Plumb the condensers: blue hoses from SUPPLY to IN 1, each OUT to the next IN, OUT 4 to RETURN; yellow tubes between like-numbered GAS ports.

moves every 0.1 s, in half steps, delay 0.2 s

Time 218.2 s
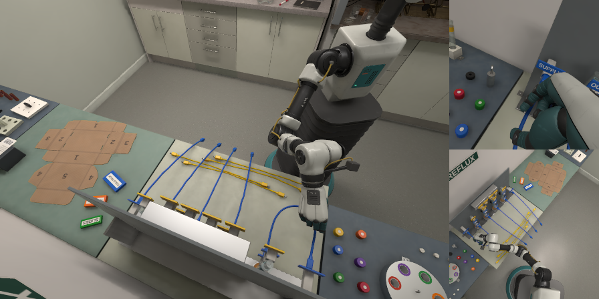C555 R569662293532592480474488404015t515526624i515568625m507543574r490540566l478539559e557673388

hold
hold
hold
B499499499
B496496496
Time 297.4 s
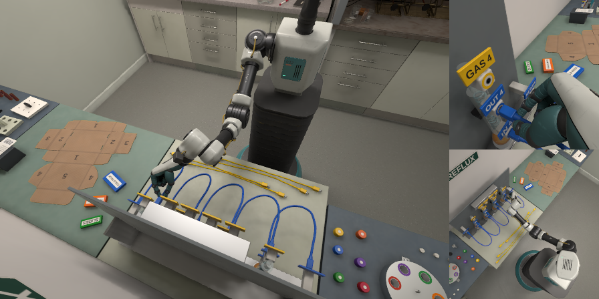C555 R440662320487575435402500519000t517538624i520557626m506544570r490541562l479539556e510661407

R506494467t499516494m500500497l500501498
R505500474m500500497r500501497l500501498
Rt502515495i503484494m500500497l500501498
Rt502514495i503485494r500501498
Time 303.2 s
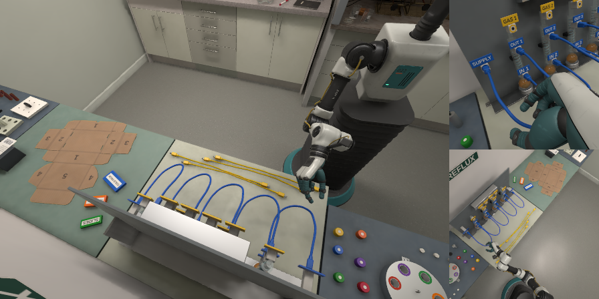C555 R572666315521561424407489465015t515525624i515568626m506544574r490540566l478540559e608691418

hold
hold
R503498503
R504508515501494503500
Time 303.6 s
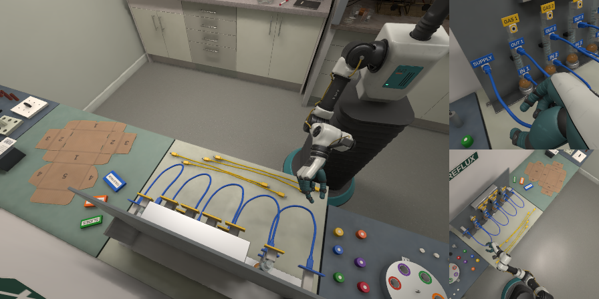C555 R572666315521561424407488465015t515525624i515568626m506544574r490540566l478540559e608691418

R506522527501486503500
R510540546502476505500
R517556560504468506500
R526568570508462506500
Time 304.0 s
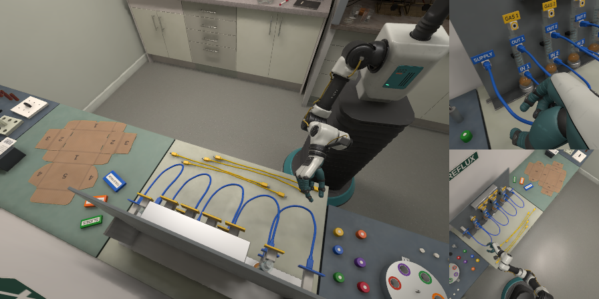C555 R573669317524562425409488461015t515525624i515568626m506544574r490540566l478540559e605692424

R533574578510460507500
R537572580510460507500
R538570578511460505500
R531558568509466504500
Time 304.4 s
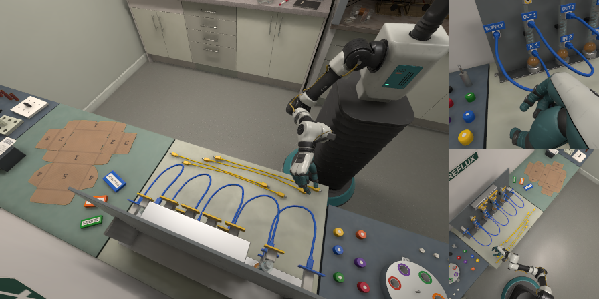C555 R578683332538567437422486438015t515525624i515568626m506544574r490540566l478540559e591689450

R524544554507474503500
R515528535505482502500
R509516519504490502500
R505506509
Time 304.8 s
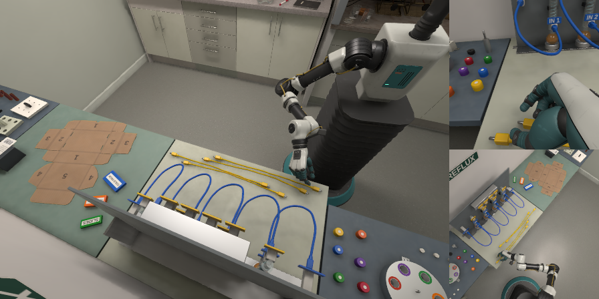C555 R585696347550572452440488421015t515525624i515568626m506544574r490540566l478540559e578676470

R503500503502498501500
hold
hold
hold
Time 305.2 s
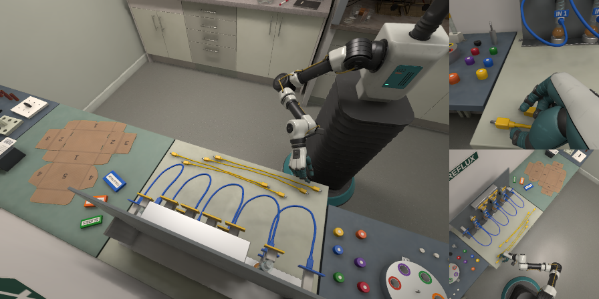C555 R586699350551574456444489418015t515525624i515568626m506544574r490540566l478540559e575672473

hold
R502498496
hold
R502500496
hold
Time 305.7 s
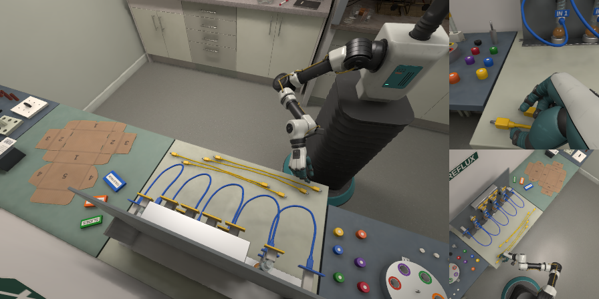C555 R586699350551574456445490417015t515525624i515568626m506544574r490540566l478540559e575672473

R503498499
hold
R507502494
R514510482500498500500
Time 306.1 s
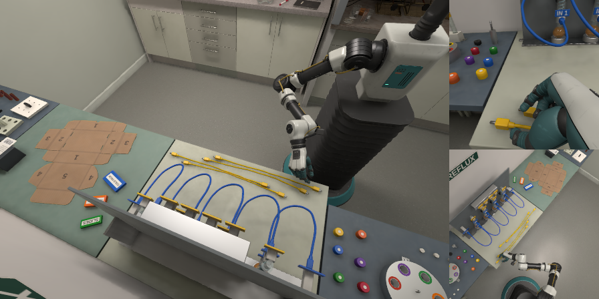C555 R586699350551574456444490417015t515525624i515568626m506544574r490540566l478540559e576673472

R526518472501496503500
R536526468501496503500
R532530473
R518528484500498500500
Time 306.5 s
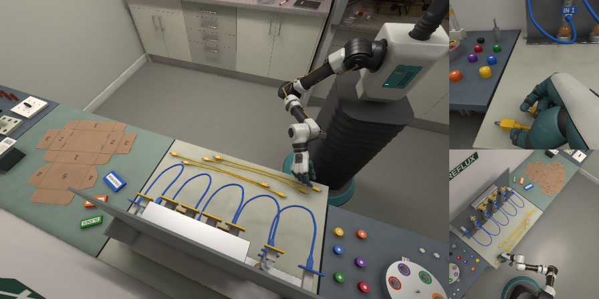C555 R589702346551574457446489416015t515525624i515568626m506544574r490540566l478540559e584681468

R507522494
R501516498
R500512500t500503499i500496499
R500506500t501511498i501489497m500500498r500500498l501500499
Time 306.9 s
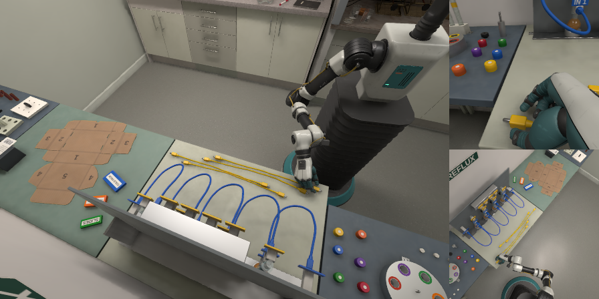C555 R592708343552574458447489416015t515525624i515568626m506544574r490540566l478540559e595690462

R503502499t500504500i500495500m500500501r499500500l501500501
R505500498m500500501r500500501
Rt499500500i500499500m500500501r500500501l500500501
Rt500513496i502486495m500500497r500500498l500500498
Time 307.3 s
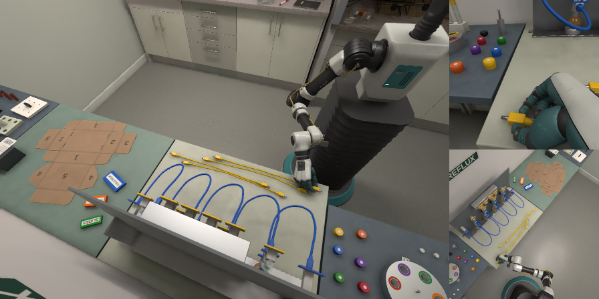C555 R592710343552574458447489416006t516532623i516562625m506543574r490540566l479539559e596691462

R504500500t502524491i505475490r500500497
Rt502524491i504478491m500500497r500500497l501500497
R503498499t501519493i503483493m500500497r500500497
Rt501521492i504480491m500500497r500500497l501500498
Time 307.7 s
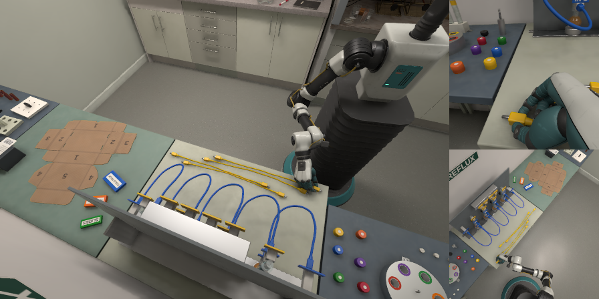C555 R593710343552574458447489416002t516534623i516559624m506544572r490540564l479539558e596691462

R503486499t502524490i505477489m500500497r500500497l500500498
R503466499t501516494i503484494m500500497r500500497l500500498
R501442498t501513496i502488496m500500497l500500498
R499424497499502502500t500510497i501491497m500500497r500501497l500501498
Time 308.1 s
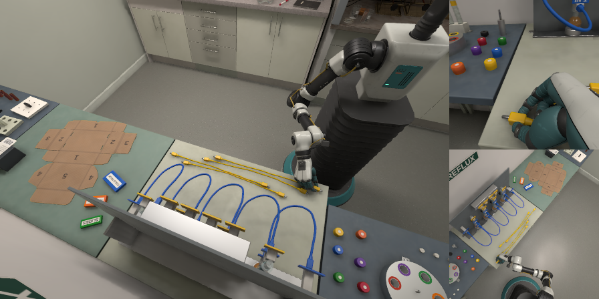C555 R593708343552574458447489416002t516534623i516559624m507544568r490540561l479540555e596691462

R493410495499506502500m500500497l500501498
R489400491497512503500t501510497l500501498
R484392486494516504500m500501498r500501499
R480390485494520504500
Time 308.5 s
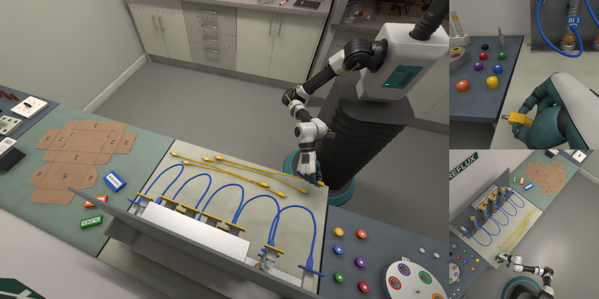C555 R591692342550575456444488418003t516534623i516560624m507544564r490541558l479541552e588687461

R479388484491520505500t501512497i502489497r499501499l500501499
R478390486491520505500
R477390488491520505500
R478392490489520504500r500502499
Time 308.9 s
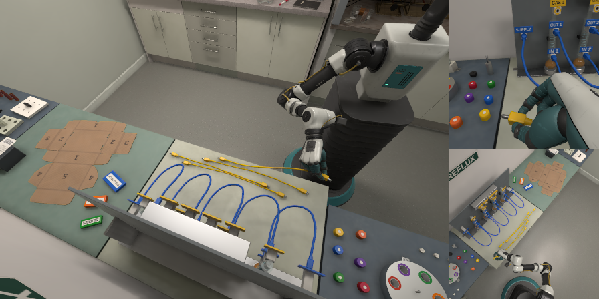C555 R586669338541573445434482427003t516534624i516560625m507545563r490542557l478542551e580682454

R477390492489520504500
R475390493489520506500
R474392495487518505500
R474392499487518505500
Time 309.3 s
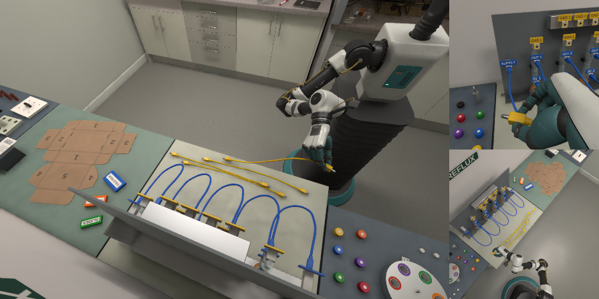C555 R580646336529570435424475439003t516534624i516560625m507545563r490543556l478542551e576677441

R472392503487520505500
R473390506486520507500
R479398508487518505500t502513495i502487495
R484412511488516503500t501511496i501489496
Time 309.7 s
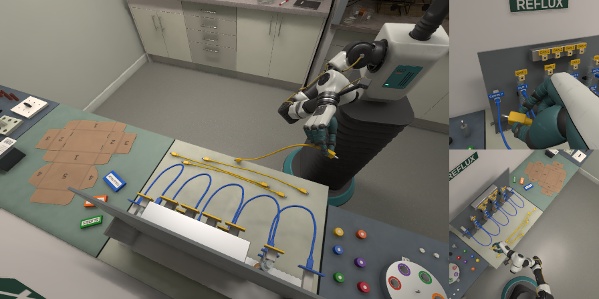C555 R573623336517564425418467454003t516534624i516560625m507545563r490543556l478542551e575672425

R488432508490512502500
R493458506495508502500
R498478504
R504490502
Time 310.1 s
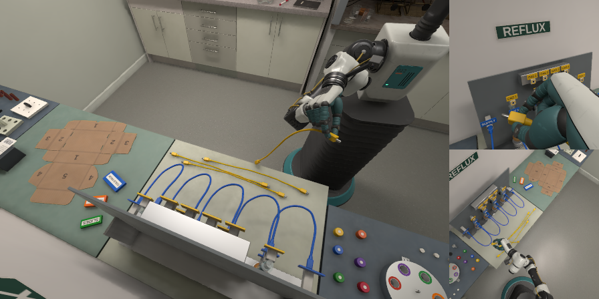C555 R568607337508558419414462465003t516534624i516560625m507545563r490543556l478542551e578666409

hold
hold
R504496502
hold
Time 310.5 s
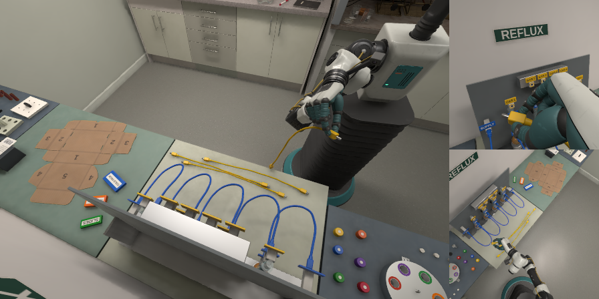C555 R568605337507557418414462466003t516534624i516560625m507545563r490543556l478542551e579665406

hold
B501499499
B507496494
B517491487
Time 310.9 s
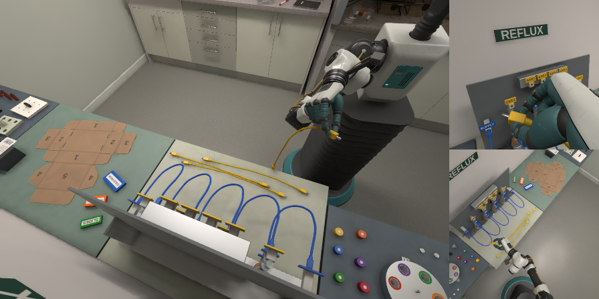C555 R568605338507557418414462466003t516534624i516560625m507545563r490543556l478542551e579665407

B528485479
B536480473
B539477469
B541477468
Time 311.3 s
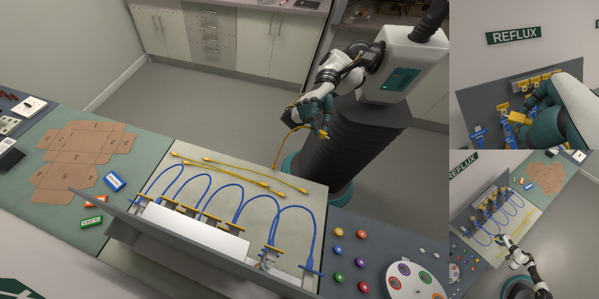C555 R557605336503557418413461470003t516534624i516560625m507545563r490543556l478542551e572665405

B538479470
B532482475
B524486481
B513492490
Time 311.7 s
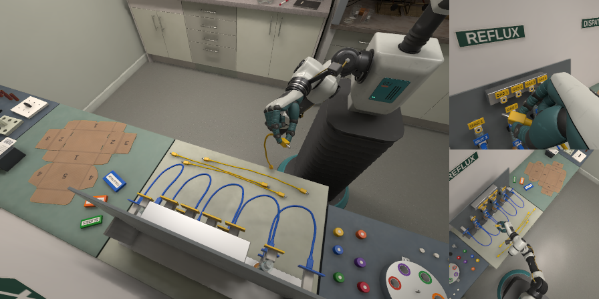C555 R533606332496558418410462478003t516534624i516560625m507545563r490543556l478542551e556665401

R509492504499500502500
hold
hold
hold
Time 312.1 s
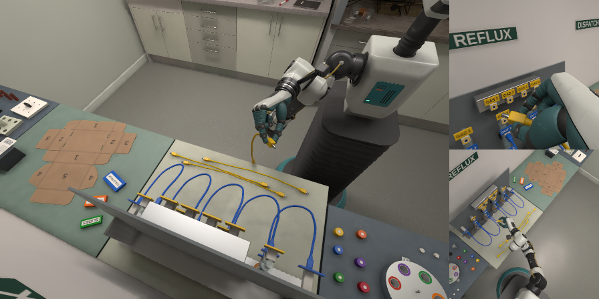C555 R527605333493557418410462480003t516534624i516560625m507545563r490543556l478542551e549665399

hold
hold
hold
hold
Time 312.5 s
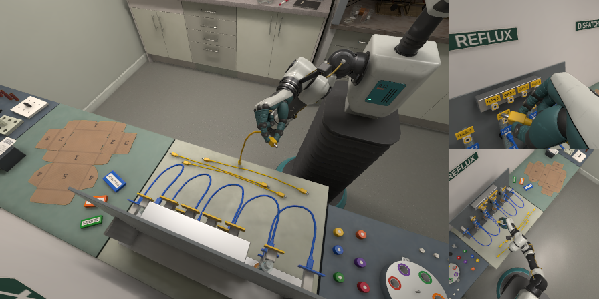C555 R527605333493557418410461480003t516534624i516560625m507545563r490543556l478542551e549665399

hold
hold
hold
hold
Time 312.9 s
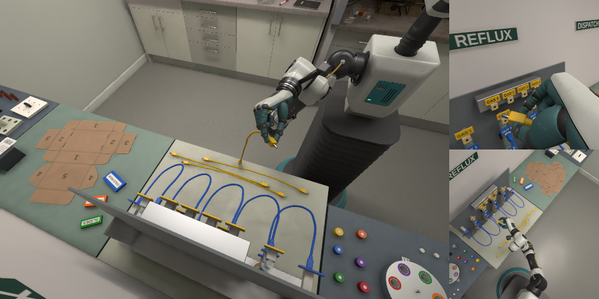C555 R527605333493557418410461480003t516534624i516560625m507545563r490543556l478542551e549665399

hold
R500482511499506502500
R494466524499512502500
R486452531498520504500
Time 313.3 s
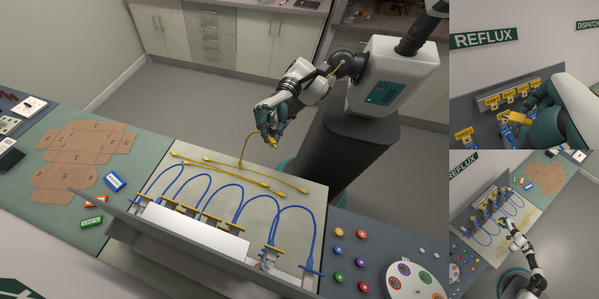C555 R527605333493557418410461481003t516534624i516560625m507545563r490543556l478542551e549665399

R478450536498528504500
R474470539499534502500t501513496i502488496
R472500538501536498500t501517494i503485494
R467534531503536493500t501519493i503482493
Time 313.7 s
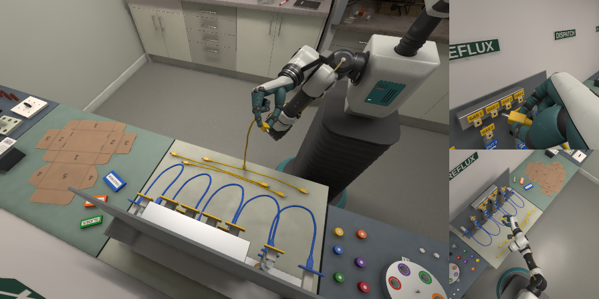C555 R522596340478556420409460496003t516534624i516560625m507545563r490543556l478542551e551660391

R461558520505534489500t502522491i504479491
R451568496507530484500t501520492i503482493
R445570476509526480500t501517494i502484494
R442566459509522480500t501514495i499487495
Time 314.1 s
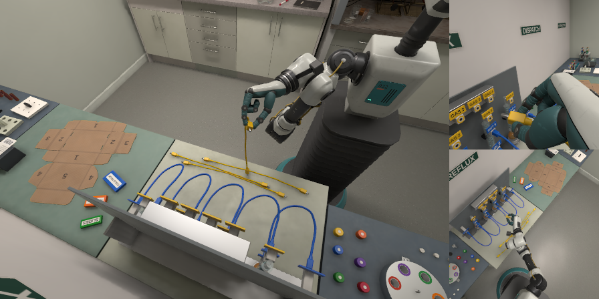C555 R513605346463560429408465519002t517535623i519560625m507545563r490543556l478542551e554663389

R441562450509518480500t501511496i500489496
R438558447507516479500t501513496i501488496
R436556448506516481500t502516495i503485495
R438554448505514483500t502519493i503482493
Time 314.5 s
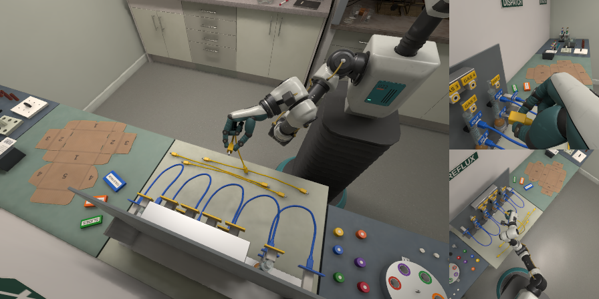C555 R499621337463570439407479531003t516534623i516560625m507545563r490543556l478542551e557666388

R436554448504514480500t503521491i504479491
R436554448504514482500t503524490i504476489
R436554448503514484500t503526488i504473487
R446546448504512486500
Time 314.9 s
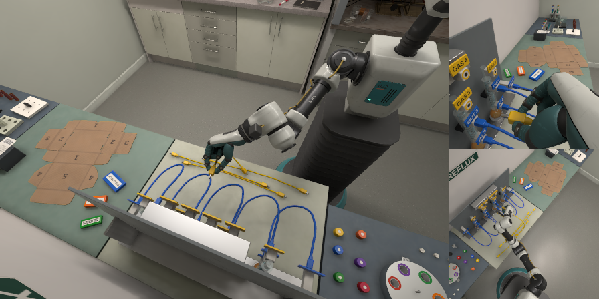C555 R485634325468578446409491540002t516535623i518560625m507545563r490543556l478542551e558661382

R455536449502508490500t504526488
R471520452500504496500
R483508460
R490498469
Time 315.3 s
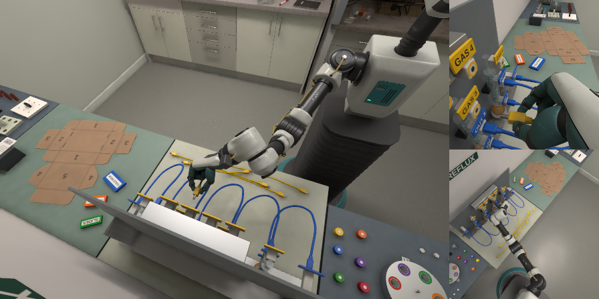C555 R473645314472582450412498547002t516536623i518560625m507545563r490543556l478542551e558651375

R494496480t504522490i503476489
R500494491t503514495i501484494m500501499
R503494499t503510497i502489497
Rt501510497
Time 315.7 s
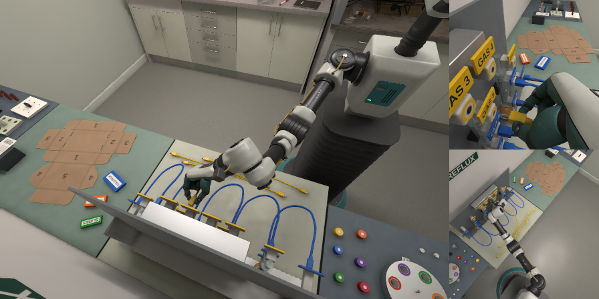C555 R471646308472582450412498547002t517535623i516560625m507545563r490543556l478542551e559643370

hold
Rm500499501
hold
R505494504
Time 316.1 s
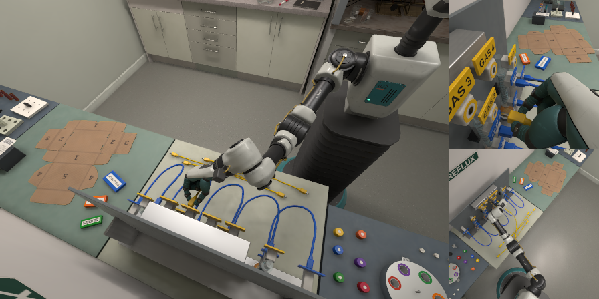C555 R471645308472582450412498547004t518534624i516560625m507546562r490543556l478542551e559643370

hold
hold
hold
R500496496501494498500
R494496489499490497500
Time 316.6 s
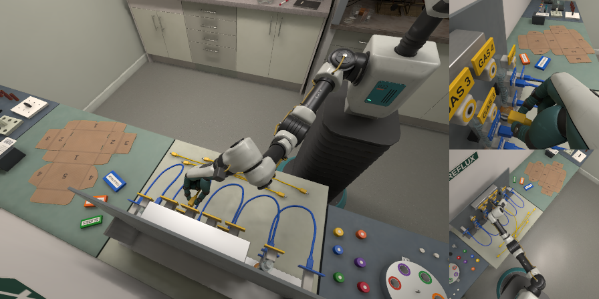C555 R471645308472582450412498547003t518534624i516560625m507545563r490543556l478542551e559643370

R493494486498492499500
R499496488
R503496493
R503496499
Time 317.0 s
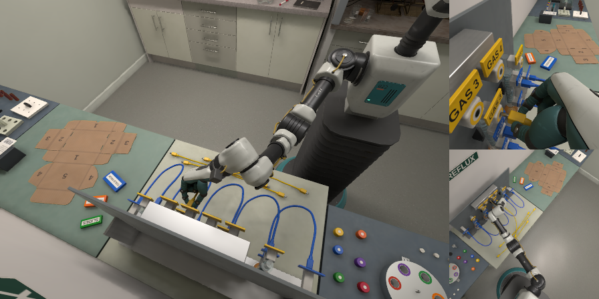C555 R469645305475582448409500542003t518534624i516560625m507545563r490543556l478542551e558641370

Rt501513496i502487496
Rt501516494i502484494
Rt501513496i502487495
Rt502516495i503484494
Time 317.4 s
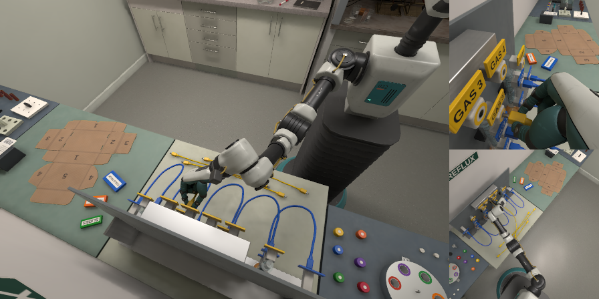C555 R469645305475582448409500542003t517534624i516560625m507545563r490543556l478542551e558640370

Rt501512496i502487496
R504496500t502516494i503485494
R503496497500498500500t502515495
R501494492500494500500t502512496i502487495
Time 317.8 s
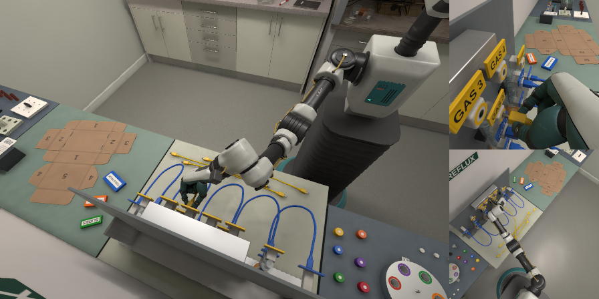C555 R469645305475582448409500542003t516535624i516560625m507545563r490543556l478542551e558640370

R501494487t502515495i502484494
R503496484t503518493i503481492
R505496483t504521492i504478491
R506498481t505523490i504475489
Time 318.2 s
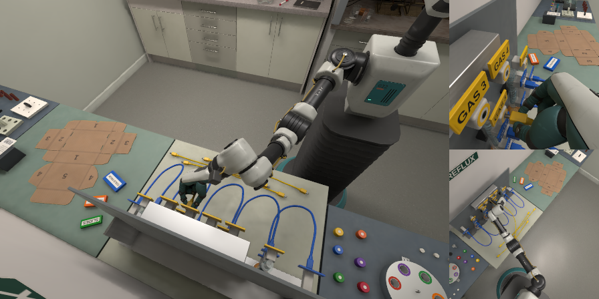C555 R469645304477582448409500540002t515535623i516561625m507545563r490543556l478542551e558638369

Rt505525489i504472487
R506498485
hold
Ri505473488
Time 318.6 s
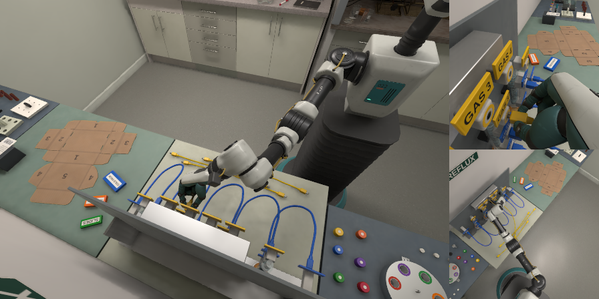C555 R469645303476582448409499541001t515536623i516561625m507545563r490543556l478542551e559636368

hold
R505498489t507526488i506470486
R504498495t507528486i506469484
R503498499t505520491i504477490
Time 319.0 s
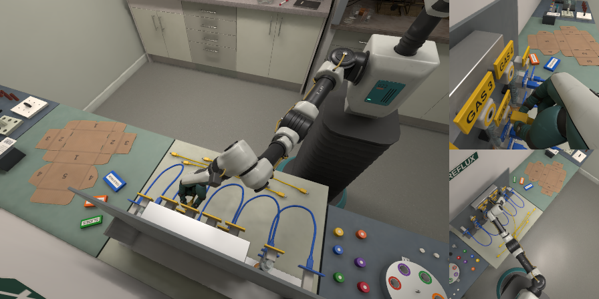C555 R469645303476582448409499541001t515537623i515561625m507545563r490543556l478542551e559636368

R502496501t501506498i501493498
R504496502t499499500i500502500
R506498507496492500500t499497500i500504500
R506500516493484501500
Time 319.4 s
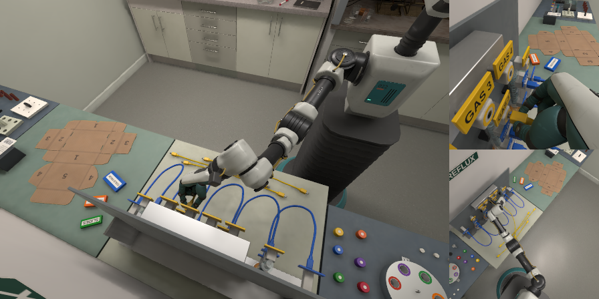C555 R469645303477582448408500540003t515535623i515562625m507545563r490543556l478542551e559637368

R506500522490480502500
R507500525489478504500t500499500
R507500523489480504500t500497500m500499504r500498502l501498502
R507500518490482502500t501501502i500497501m499499512r500497511l501497509
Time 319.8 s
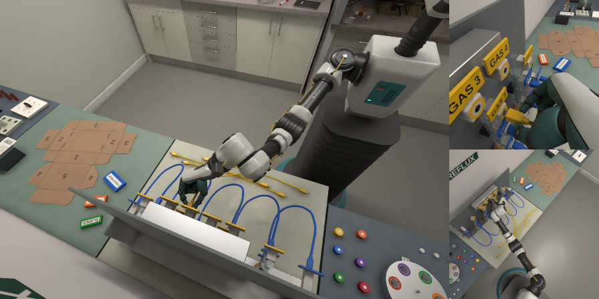C555 R470646305482579441404500530007t514533623i515565625m507545563r490543556l478542551e556645373

R506498511493486501500t501501502
R506498507i500496500r500499507
R503496503497498501500t500505500i500493500
R504496502t500505499i500494499
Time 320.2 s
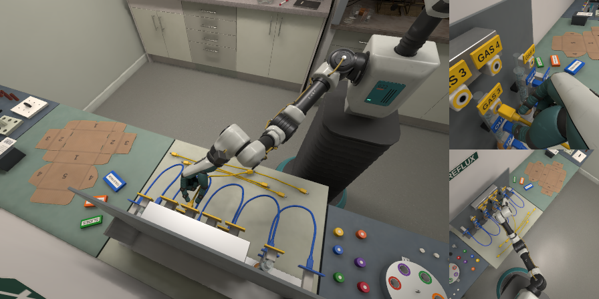C555 R470646309488575435402500518005t515533625i516563626m506543574r490540565l479539559e553653382

Rt501517494i502484494m500500497r500500498l500501498
Rt500507498i501493498m500500499r500500499l500500499
R503492499t501513496i502486495m500500497r500500497l500500498
R502488495t502520492i504478491m500500497r500500497l501500497
